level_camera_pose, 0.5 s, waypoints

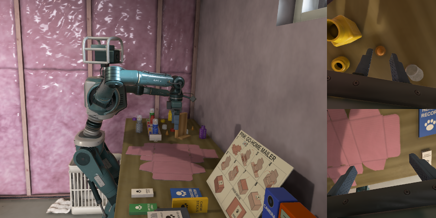R 69 343 1271, 0 100 0, 6 0 -100, 110. L 125 538 2278, 16 97 19, 78 0 -63, 37. Base. Camera 1424, 1 21 98, 100 -4 0
R517586568500600500506500400110 L531634819516597519578500437037 B500500500

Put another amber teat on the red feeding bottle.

L532645820517596520577500437037
